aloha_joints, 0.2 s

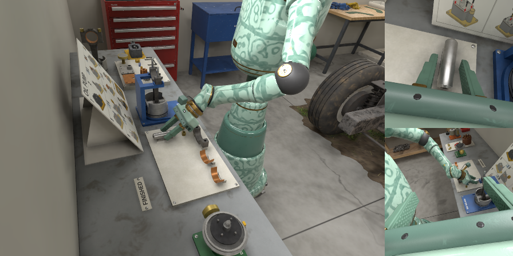R joints 59 42 -43 115 -84 79 -65, 365 -49 450, -17 90 -40, 98 21 6, 110. L joints 21 54 -65 95 0 -59 -66, 450 369 23, 74 22 -64, 28 -96 0, 37. Torso joints 514. Base. Camera 460 1061 612, -12 -77 -63, -99 9 8
[0.361, 0.935, -1.127, 1.666, 0.005, -1.029, -1.158, 0.34, 1.030, 0.739, -0.744, 2.007, -1.472, 1.385, -1.128, 1.00, 0.514, 0.000, 0.000, 0.000]

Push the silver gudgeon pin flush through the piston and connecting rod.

[0.361, 0.938, -1.127, 1.667, 0.007, -1.028, -1.159, 0.00, 1.030, 0.739, -0.744, 2.007, -1.472, 1.385, -1.128, 1.00, 0.514, 0.000, 0.000, 0.000]
